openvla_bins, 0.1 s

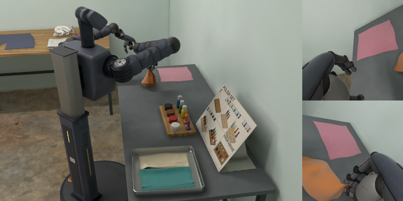R 2 -220 2158, 8 83 55, 72 -43 55, 0, tips 17 33 124, 24 45 124, 6 43 124, -10 43 56, -22 42 51. L -149 -370 2304, 8 83 55, -86 33 -38, 50, tips 15 -14 124, 24 -79 126, 7 -80 125, -10 -40 66, -22 -39 60. Base. Camera 1070, -1 -86 -50

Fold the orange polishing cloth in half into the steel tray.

129 130 126 128 128 128 0 128 128 128 128 128 128 128 128 128 128 128 128 128 128 128 129 130 127 128 128 128 134 128 128 128 128 128 128 128 128 128 128 128 128 128 128 128 128 128 128
